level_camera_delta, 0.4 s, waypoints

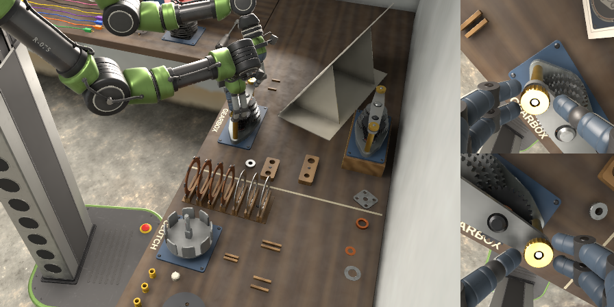R 4 915 1044, 2 100 -3, 35 -4 -93, 28, tips 0 -23 145, 12 22 147, -12 21 147. L 60 915 1198, -3 100 2, 52 3 -85, 29, tips 0 23 145, 12 -23 147, -12 -22 147. Base. Camera 1863, -1 72 69, 100 1 0

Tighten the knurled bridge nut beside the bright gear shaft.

R500502498500406501503t500499501i500502500m500502500 L500502501500406500501t500501500i500500500m500498500 B500500500
